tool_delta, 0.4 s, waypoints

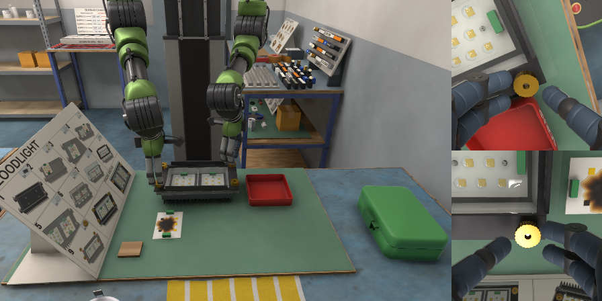R -192 487 689, 1 100 -1, 14 -1 -99, 26, tips 0 -22 145, 12 21 147, -12 21 147. L 27 485 800, 0 100 -1, 44 1 90, 26, tips 0 22 146, 12 -21 146, -12 -21 146. Base. Camera 1347, 1 50 87, 100 -1 0

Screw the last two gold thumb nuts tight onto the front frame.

R500500499501501379499t500500500i500500500m500500500 L500501499499500379500t500500500i500501500m500500500 B500500500
